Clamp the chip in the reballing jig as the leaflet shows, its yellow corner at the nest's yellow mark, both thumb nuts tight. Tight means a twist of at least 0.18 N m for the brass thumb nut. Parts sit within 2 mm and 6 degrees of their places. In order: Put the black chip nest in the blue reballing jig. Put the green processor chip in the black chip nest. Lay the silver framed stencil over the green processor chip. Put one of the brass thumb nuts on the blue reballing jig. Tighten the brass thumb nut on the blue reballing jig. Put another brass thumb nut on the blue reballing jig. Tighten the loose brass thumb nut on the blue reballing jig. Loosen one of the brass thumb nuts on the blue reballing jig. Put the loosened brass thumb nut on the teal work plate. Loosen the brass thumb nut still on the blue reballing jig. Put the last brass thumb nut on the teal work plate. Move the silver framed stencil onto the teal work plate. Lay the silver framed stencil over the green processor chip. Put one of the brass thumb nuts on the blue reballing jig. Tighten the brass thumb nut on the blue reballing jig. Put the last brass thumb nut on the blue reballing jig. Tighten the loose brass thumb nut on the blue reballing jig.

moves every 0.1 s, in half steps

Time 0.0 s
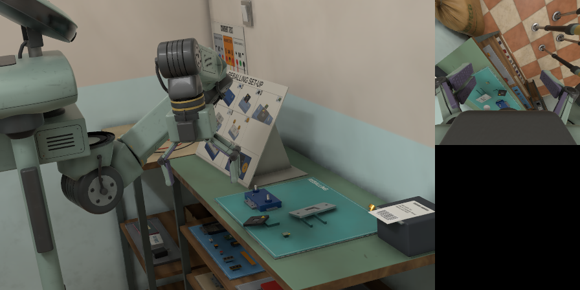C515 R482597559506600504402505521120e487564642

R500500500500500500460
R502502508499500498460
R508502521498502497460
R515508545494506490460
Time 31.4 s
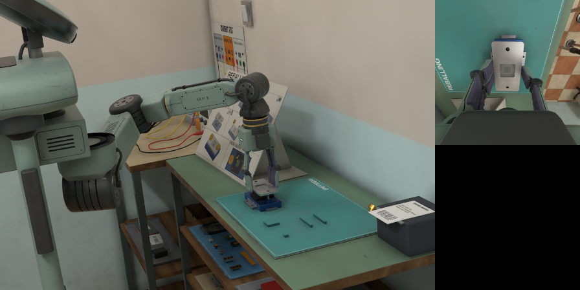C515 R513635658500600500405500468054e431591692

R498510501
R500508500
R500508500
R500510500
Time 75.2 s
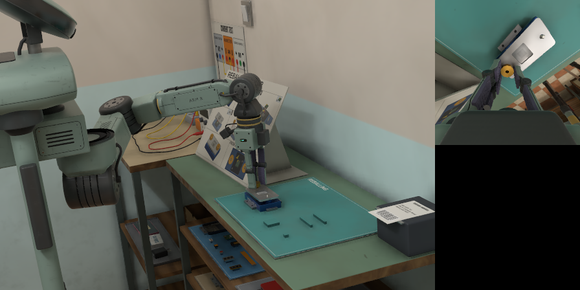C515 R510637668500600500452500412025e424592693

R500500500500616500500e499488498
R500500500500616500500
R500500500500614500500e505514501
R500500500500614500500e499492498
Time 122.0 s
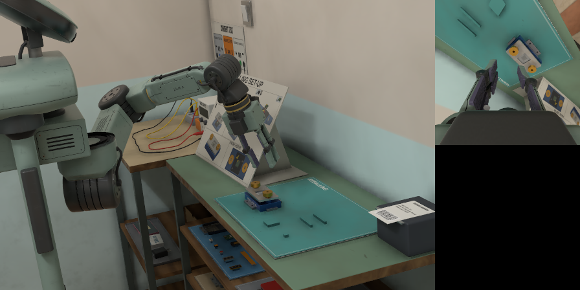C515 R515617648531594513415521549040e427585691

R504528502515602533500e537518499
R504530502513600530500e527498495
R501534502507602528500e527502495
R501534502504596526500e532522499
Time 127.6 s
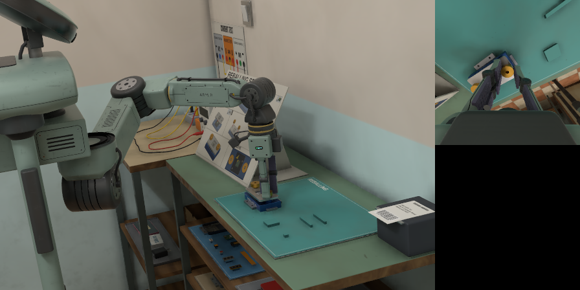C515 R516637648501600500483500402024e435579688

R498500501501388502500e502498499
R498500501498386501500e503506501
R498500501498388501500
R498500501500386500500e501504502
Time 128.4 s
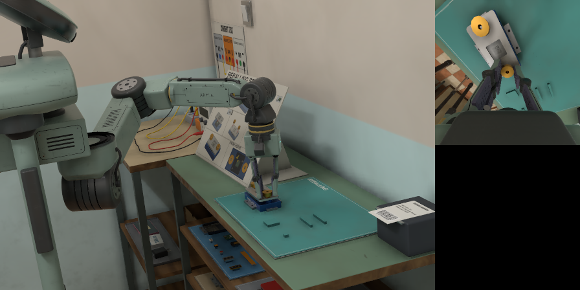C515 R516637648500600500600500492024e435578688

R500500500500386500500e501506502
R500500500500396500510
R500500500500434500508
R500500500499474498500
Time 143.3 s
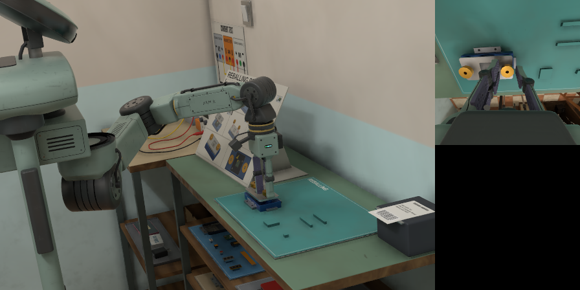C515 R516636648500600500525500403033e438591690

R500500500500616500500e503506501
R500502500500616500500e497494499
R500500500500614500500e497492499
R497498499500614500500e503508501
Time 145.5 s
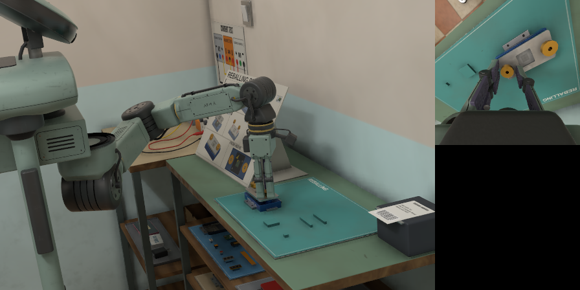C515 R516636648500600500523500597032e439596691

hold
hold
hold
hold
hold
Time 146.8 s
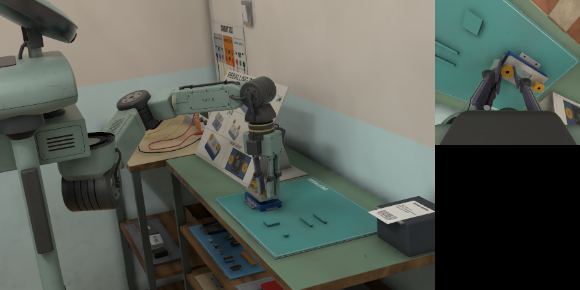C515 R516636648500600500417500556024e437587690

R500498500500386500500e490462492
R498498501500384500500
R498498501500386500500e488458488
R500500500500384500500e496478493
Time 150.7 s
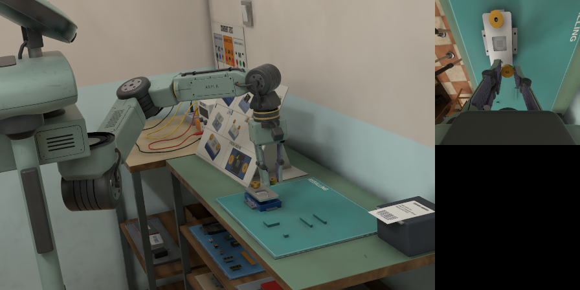C515 R521629649500600500599500516024e439579687

R540504504500608500500e541532499
R541506503502612499500e543534498
R540510504502612499500e540536497
R538512505500610500500e536530495
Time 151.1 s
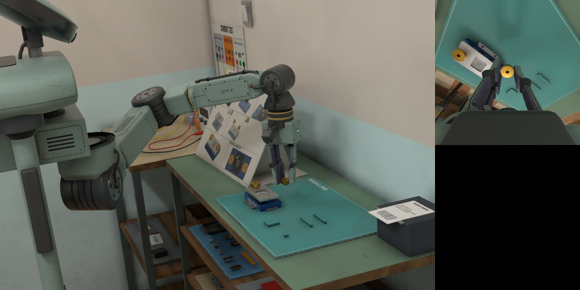C515 R529630650500600500585500447024e448586686

R540514504500614500500e533520492
R540518504502612499500e528500488
R539520503502608499500e526504489
R535524505500600500500e525516492
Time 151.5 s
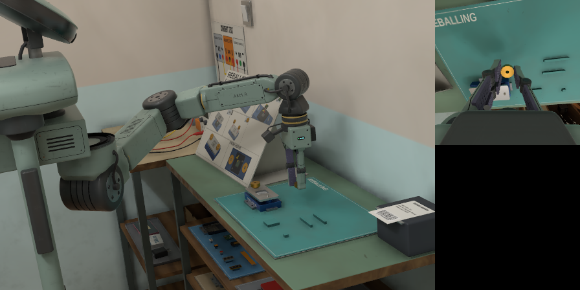C515 R538635651499600500509500400024e455589684

R528528504499580498500
R518528503499554498500
R510526501502528499500
R503522498502508499500
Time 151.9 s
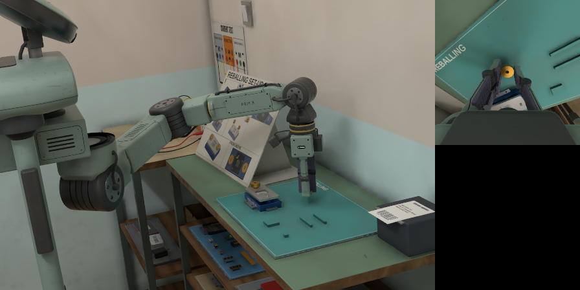C515 R542641651500600500476500403024e458594683

R499518498
R498512501
hold
hold
R500500500
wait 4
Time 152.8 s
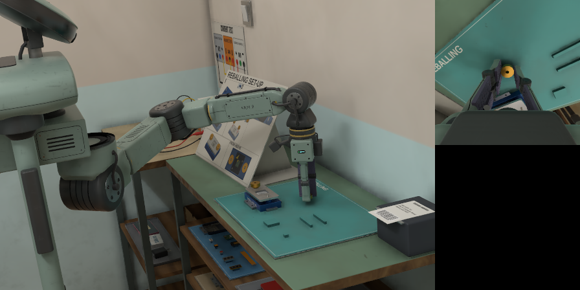C515 R541643651500600500476500403024e458595684

R500504500
R500506500
R500508500
R500508500498500501511
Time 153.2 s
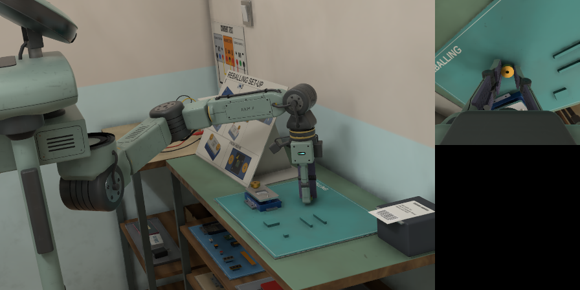C515 R541644651500600500476500403024e458596684

R500506500
hold
hold
hold
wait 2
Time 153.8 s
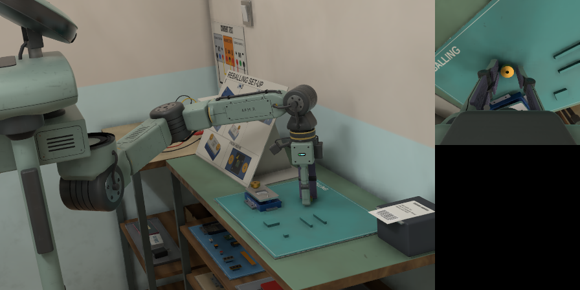C515 R541645651500600500476500403035e458597684

R500482500
R498464501502504499505e496474498
R490458503502522499500
R482460509500544500500
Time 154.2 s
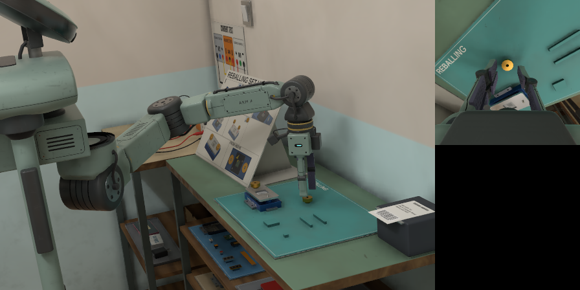C515 R541639651500600500470501405040e458593684

R474464515498570501500e474474506
R466468520500592500500e464470510
R461472521500602500500e465484512
R461478521500604500500e459478510
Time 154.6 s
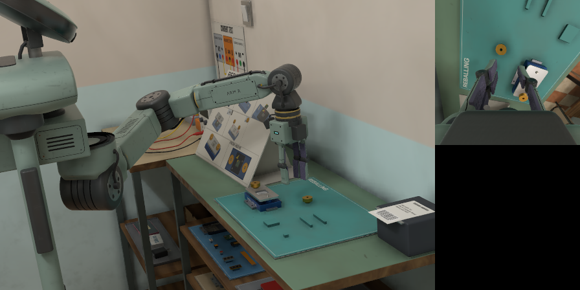C515 R534632655501600500419500441040e451589686

R460484524501606502500e458484511
R459484522501606502500e461494512
R459488522500608500500e457488509
R459492522500608500500e457494509
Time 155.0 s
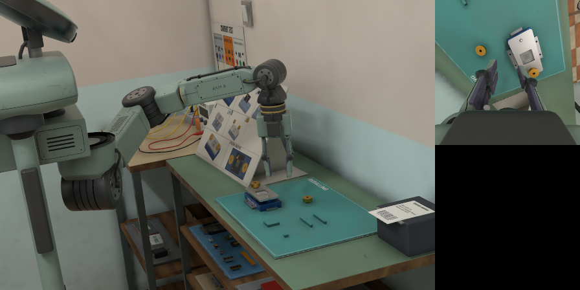C515 R524628661501600500403501525040e441586688

R458494523501608502500e458494508
R459496522501608502500e456494508
R461498521500606500500e460500507
R461502521498604501500e456496505
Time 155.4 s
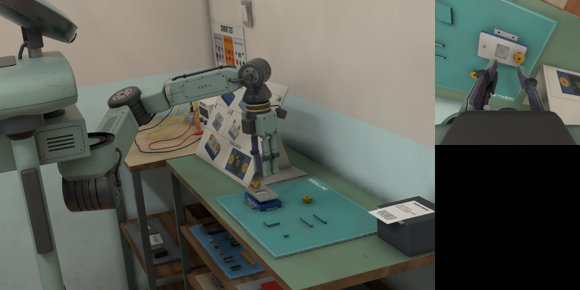C515 R515627665501600500450500587040e432585690

R466510518498590501500e464502505
R471516515501572502500e472516507
R483518510500548500500
R491518505500526500500
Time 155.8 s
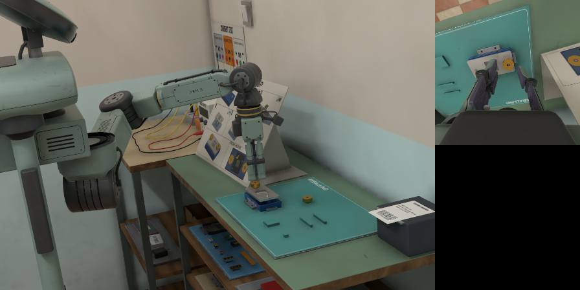C515 R510631668500600500494500600040e425588692

R497512502500510500500
hold
hold
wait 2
R498508501
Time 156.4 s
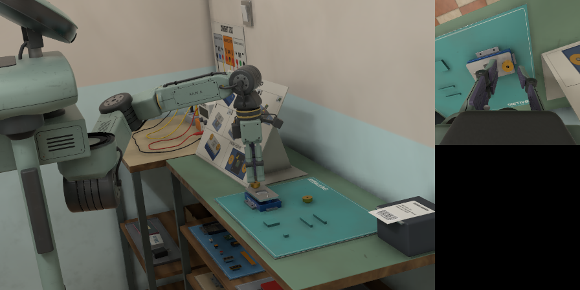C515 R510632668500600500497500600040e425589692

R498516501
R499522503
R500522500
R500516500
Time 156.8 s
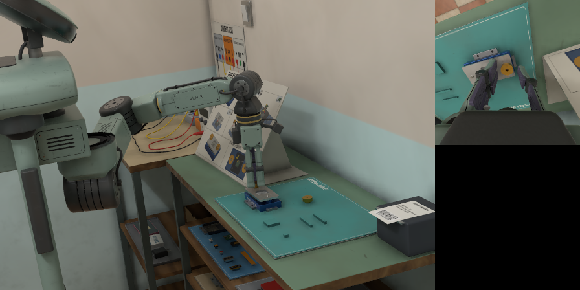C515 R510635669500600500497500600040e424592693

R500510500
hold
hold
R500500500500502500474
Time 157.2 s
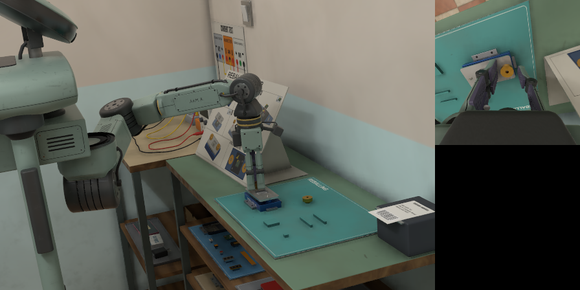C515 R510637668500600500497500600040e424593693

hold
hold
hold
hold
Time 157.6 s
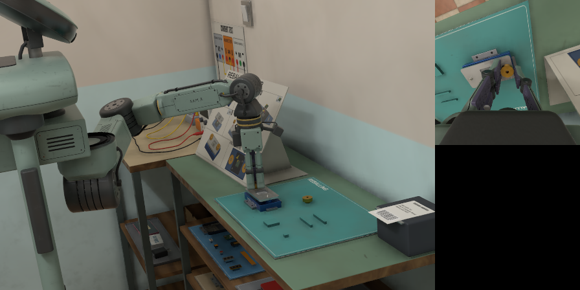C515 R510637668500600500498500600024e424593693

hold
hold
hold
hold
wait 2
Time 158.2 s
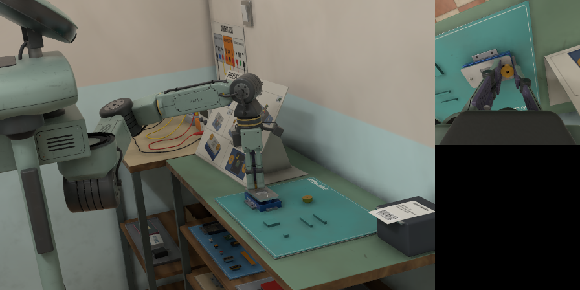C515 R510637668500600500498500600024e424593693

R500500500500484500500e501488497
R500500500500466500500
R500500500500452500500
R500500500501442502500e498482497
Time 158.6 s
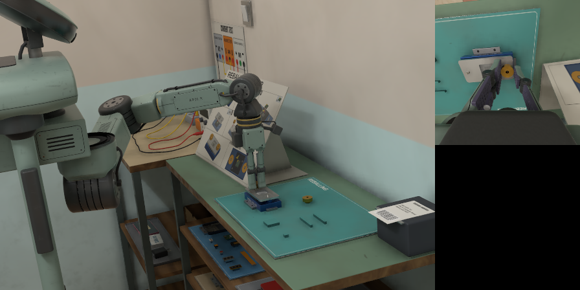C515 R510637668500600500477500597024e424591693

R500500500500428500500
R500500500500416500500e497478495
R501500502500404500500
R500500500500402500500e498470492
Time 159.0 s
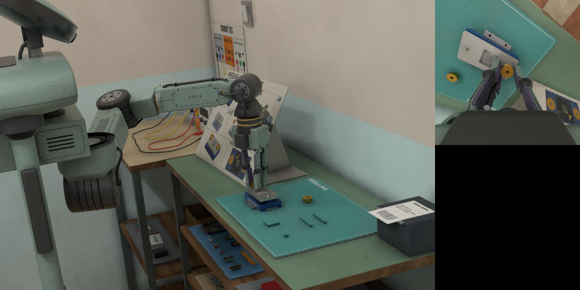C515 R510637668500600500420500559024e423587692

R501500502500436500500
R501500502500476500500
hold
hold
hold
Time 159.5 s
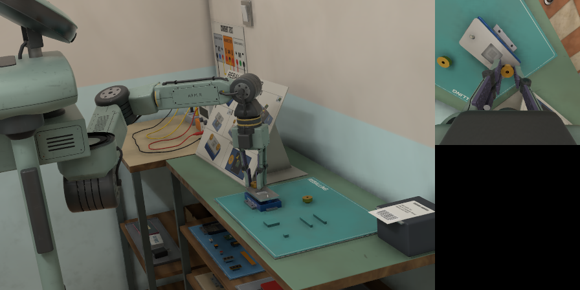C515 R510637668500600499410500543024e423584691

R501500502502450499500
R500500500503402501500e497468490
R501500502501382502500
R501500502500378500500e498490497
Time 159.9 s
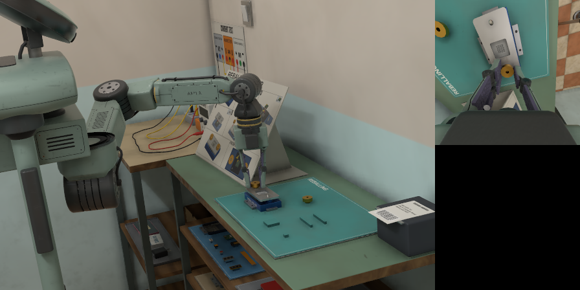C515 R510637668500600500401500486024e422579689

R501500502500380500500
R501500502500380500500e500500500
R501500502500382500500
R501500502500382500500e501504502
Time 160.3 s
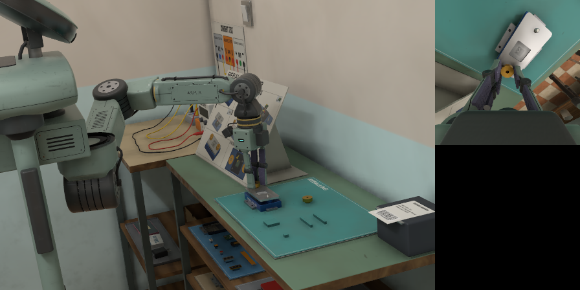C515 R510637668500600500448500415024e422578689

R501500502501378502500e503502501
R501498502501378502500e502498499
R501498502500380500500e501504502
R501498502500378500500
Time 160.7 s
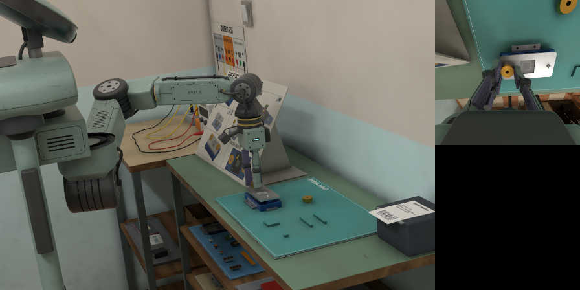C515 R510637668500600500534500406024e422579689

R501498502500380500500e501504502
R498498501502380499500
R498498501502380499500e500502500
R498498501500380500500
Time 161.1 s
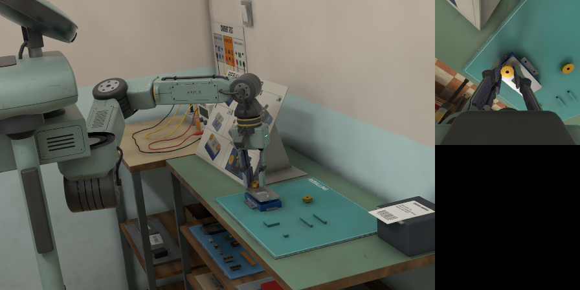C515 R510637668500600500590500457024e422579689

R501498502500380500500e502500499
R501498502500382500500e503504501
R501498502500380500500
R500498500500388500510
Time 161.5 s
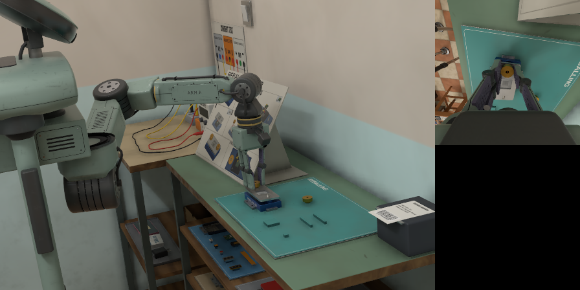C515 R510637668500600500590500543024e422578689

R498500501500426500508
R500500500
R500500500500496500500
R500500500500508500500
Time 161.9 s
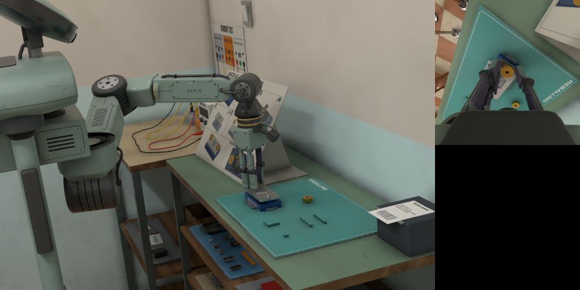C515 R510637669500600500564500577032e422576688

R500500500500548500500e500510504
R502500499500592500500
R502500499500610500500e504532511
R500500500500616500500
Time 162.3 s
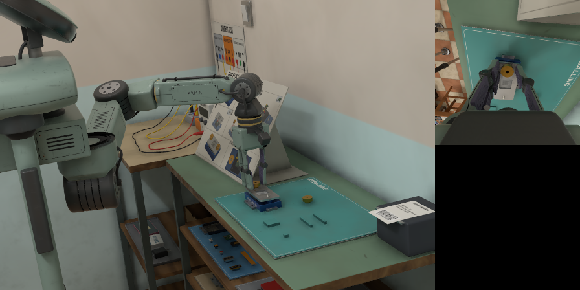C515 R510637668500600500591500542032e422581690

R499500498500616500500e503534510
R500502500500614500500
R500500500500614500500e507530508
R500500500500616500500
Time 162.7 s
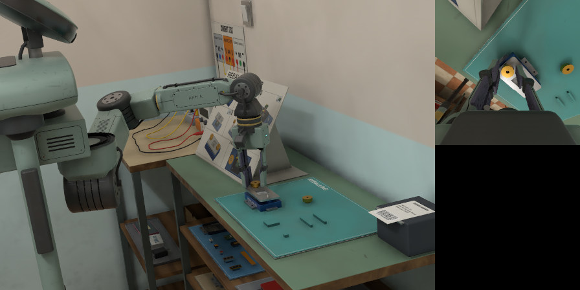C515 R510637668500600500586500449032e423588692

R499500498500614500500e508526505
R500502500500614500500e507520503
R500500500500614500500e499492498
R500500500500614500500e499492498
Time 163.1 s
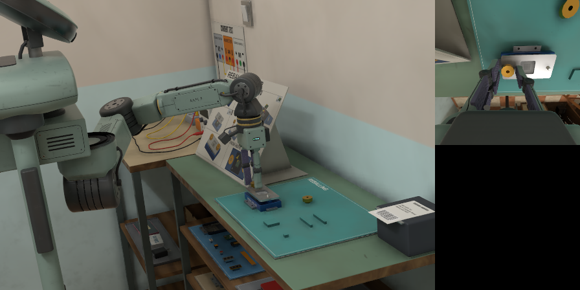C515 R510637668500600499518499402032e424591693

R500500500500616500500
R500500500500616500500e502496499
R500500500500614500500e496486498
R497498499502614499500
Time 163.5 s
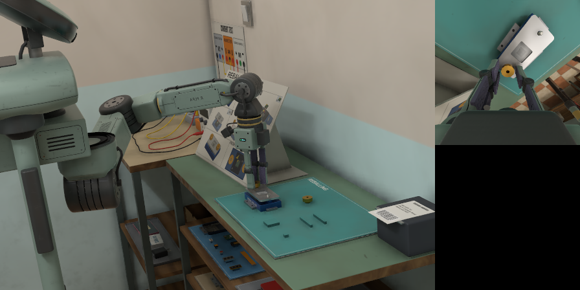C515 R510637668500600500437500422032e424591692

R500500500500614500500e501508502
R500502500500616500500e501488497
R500500500500616500500e502496499
R500500500500614500500e501508502
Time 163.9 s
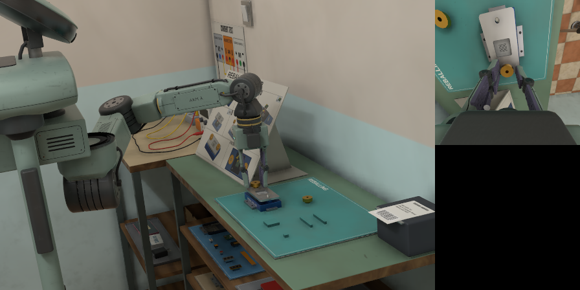C515 R510637668500600500401500486032e424591693

R501500502500614500500e497494499
R500500500500616500500e497496499
R500500500500616500500e501508502
R500500500500618500500e497494499
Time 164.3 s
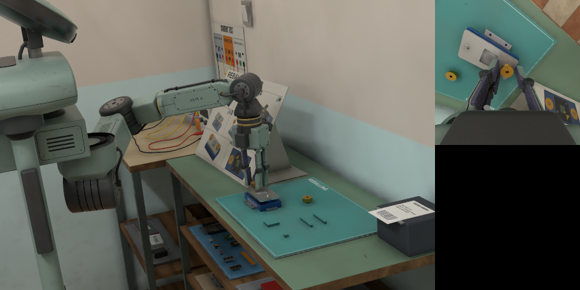C515 R510637668500600500424500565032e425592693

R500500500500616500500e497494499
R500500500500606500500
R500500500500566500500e504514502
hold
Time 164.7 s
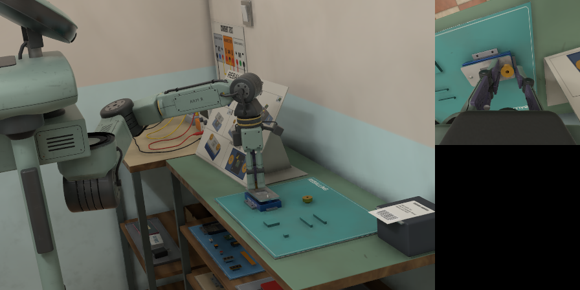C515 R510637668500600500496500600032e425593693

hold
R500500500500500500500
hold
hold
R500500500500500500488
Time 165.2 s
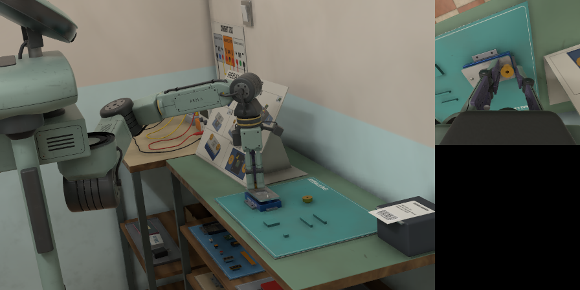C515 R510637668500600500498500600032e425593693

hold
hold
hold
R500500500500492500500
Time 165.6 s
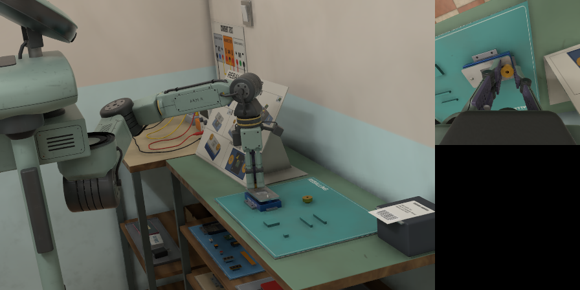C515 R510637668500600500498500600024e425593693

R500500500500452500500e496488498
R500500500500410500500
R500500500500388500500e492472495
R500500500500388500500
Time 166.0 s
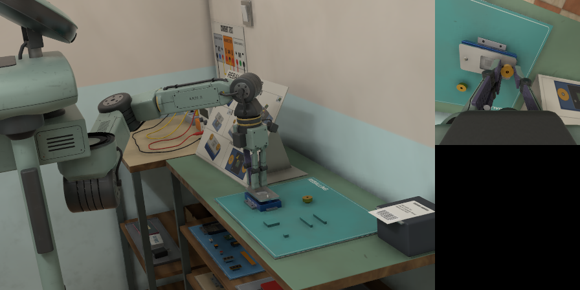C515 R510637668500600500437500578024e424589692

R500500500500388500500e493468492
R500500500500386500500
R500500500500386500500e494464490
R501500502500382500500
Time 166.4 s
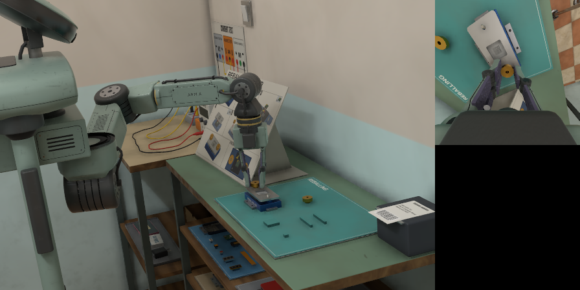C515 R510637668500600499400500505024e422583690

R501500502501384502500
R501500502501384502500e501490497
R500500500503384501500
R500500500502386499500e498504501
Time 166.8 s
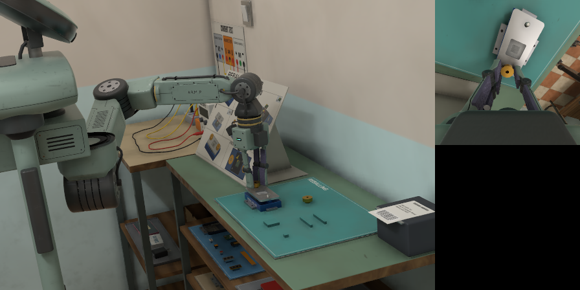C515 R510637668500600500431500428024e422579689

R498500501500384500500
R499500503500386500500e499494498
R499500503500384500500e503502501
R500500500500386500500
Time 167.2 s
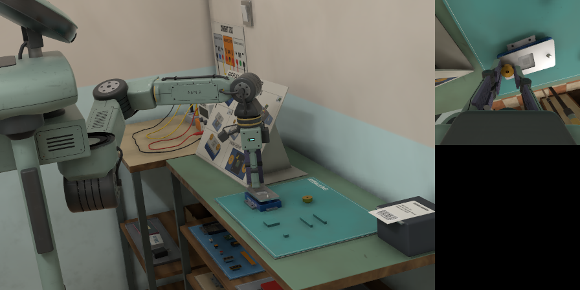C515 R510637668500600500509500400024e422579689

R500500500500384500500e501506502
R498500501500384500500
R498498501500384500500e501506502
R498498501500384500500
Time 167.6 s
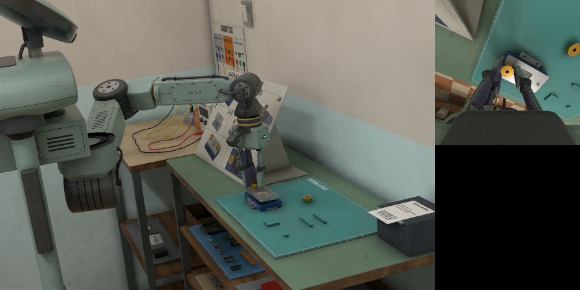C515 R510637668500600500574500432024e422579689

R501498502500384500500
R501498502500384500500e503502501
R501498502500384500500
R498500501500384500500e499508503
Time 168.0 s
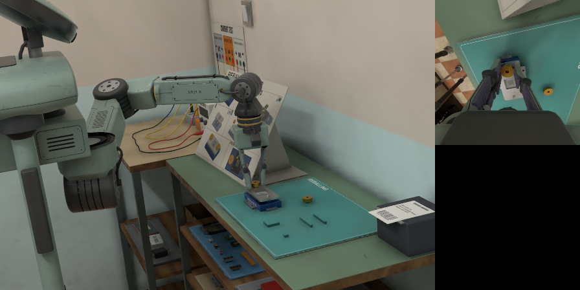C515 R510637668500600500597500523024e422579689

R498498501500384500500
R501498502500394500510
R501498502500432500507
R500500500500474500500
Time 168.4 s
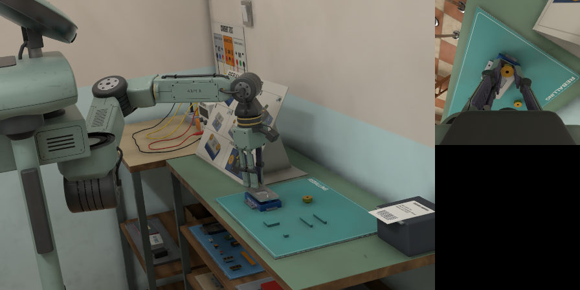C515 R510637668500600500566500575024e422577689

hold
hold
hold
hold
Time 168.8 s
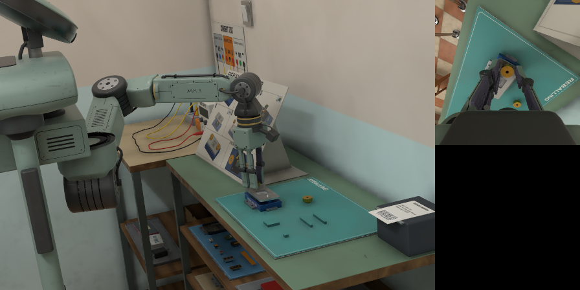C515 R510637668500600500566500575032e422577689

R500500500
R500500500500508500500
R500500500500548500500
R500500500500590500500
